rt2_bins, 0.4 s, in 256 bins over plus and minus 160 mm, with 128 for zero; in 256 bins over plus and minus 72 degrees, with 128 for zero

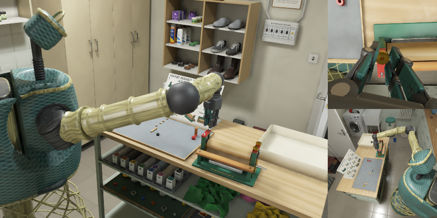R 808 -258 213, 0 0 -100, 20 -98 0, 21. Base. Camera -106 -1324 908, 46 78 -41, 87 -49 4

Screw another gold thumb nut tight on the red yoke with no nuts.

0 122 127 121 127 128 127 226 128 128 128
